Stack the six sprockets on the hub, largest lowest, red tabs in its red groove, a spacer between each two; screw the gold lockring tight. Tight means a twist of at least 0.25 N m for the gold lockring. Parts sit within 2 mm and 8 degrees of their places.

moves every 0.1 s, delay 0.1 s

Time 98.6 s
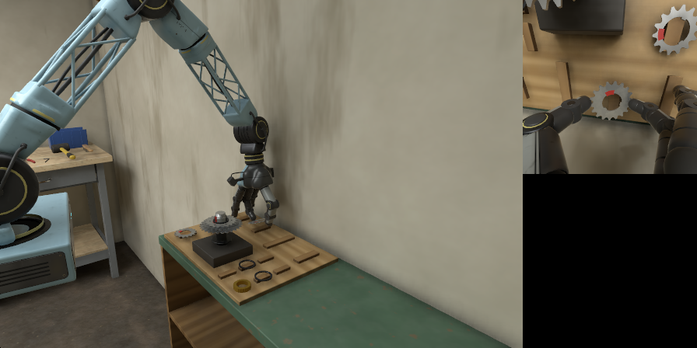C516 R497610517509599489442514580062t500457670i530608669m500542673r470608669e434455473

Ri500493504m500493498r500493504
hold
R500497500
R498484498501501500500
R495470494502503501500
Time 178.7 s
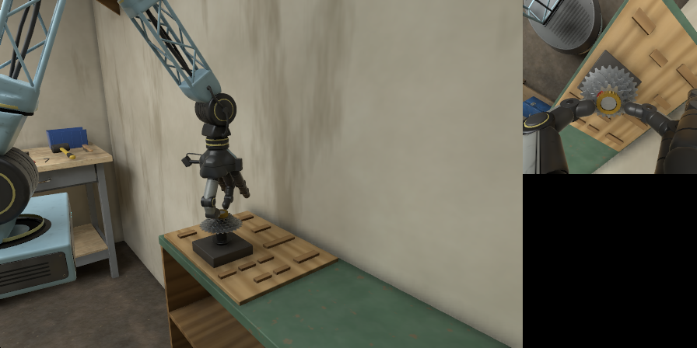C516 R471590482500600500521500598044t500465658i530625657m500532661r470623659e411432438

R499500500500456500500
R499500500500456500500
R500500500500456500500
R500500500500456500500
R499500500500456500500
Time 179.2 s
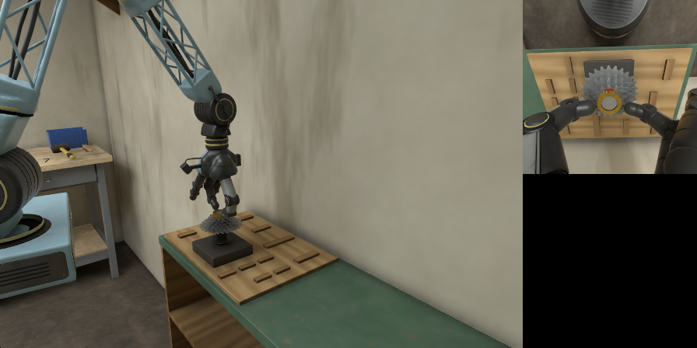C516 R471589482501600500440500580044t500465658i530625657m500532661r470623659e414432433

R499500500500455500500
R499500500500454500500
R500500499500454500500
R499500499500455500500t500503500m500497499r500502498
R499500500500455500500i500499501m500496499e505502491
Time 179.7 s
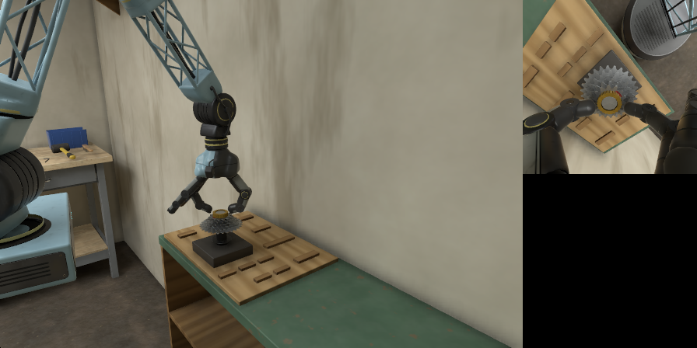C516 R470589482501600500400501506044t500465658i530625657m500532661r470623659e417433427

R499500500500456500500t500502500m500499499
R500500499500469500500t500504500m500497500
R500500499500485500500t500505500m500495500
R500500500500495500500i500500499
R499500501500502500500t500499500m500495500
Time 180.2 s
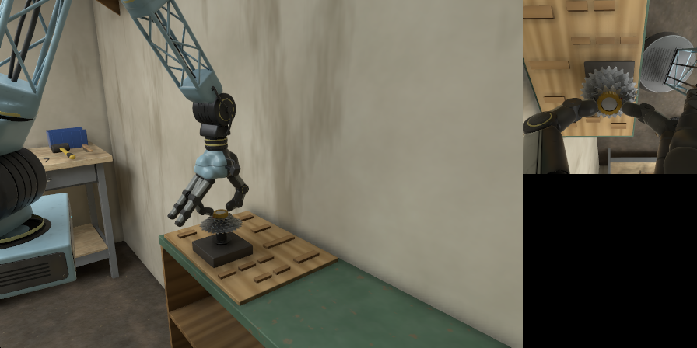C516 R470590481501600500417501444036t500469658i530624657m500528660r470622660e420434423

R500500500500518500500t500500499i500501499m500498499
R500500500500537500500t500504498i500498502m500493497r500500499
R501500501500545500500t500508497i500495504m500489495r500496503
R501500501500546500500t500508497i500493506m500487494r500493506
R501500501500545500500t500509497i500492506m500486494r500494505
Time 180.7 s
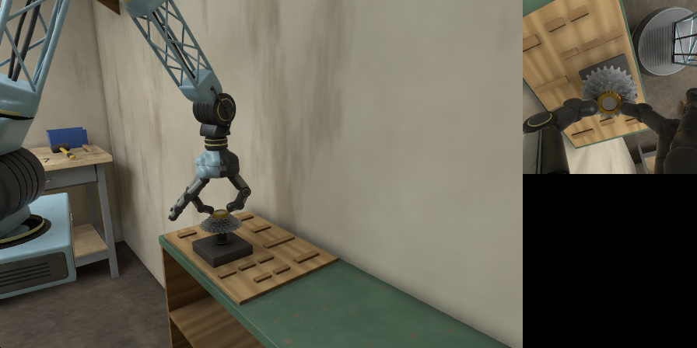C516 R470590481500600500401500486033t500470658i530622659m500526660r470618663e418433426

R501500501500545500500i500492506r500495503
R501500500500545500500i500492506r500496503
R501500500500545500500t500509496i500492505r500497502
R501500500500544500500i500492505
R501501500500544500500i500492505
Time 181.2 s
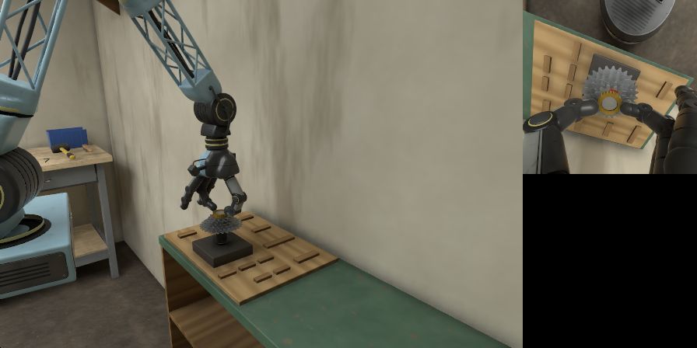C516 R470589482500600500425500566032t500470658i530610668m500526660r470608670e414432432

R501501500500545500500i500492505
R501500500500545500500i500492504r500499501
R501500500500545499500i500492504
R501501500500545499500
R501501500500544500500i500496502r500500499
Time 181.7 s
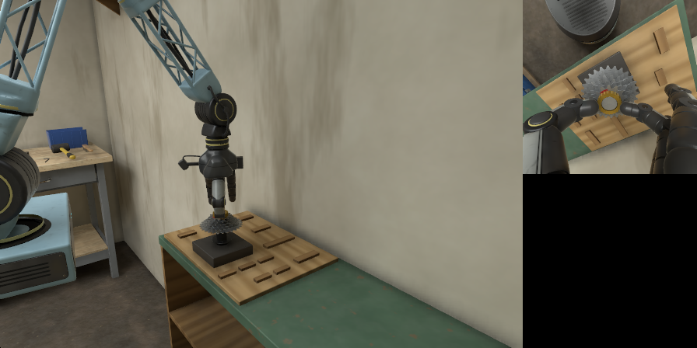C516 R471589481501600500502500600032t500470658i530598674m500526660r470608671e411432437

R501500500501544500500
R501500500501545500500
R501501500500545500500
R501501500500545500500
R501500499500544499500
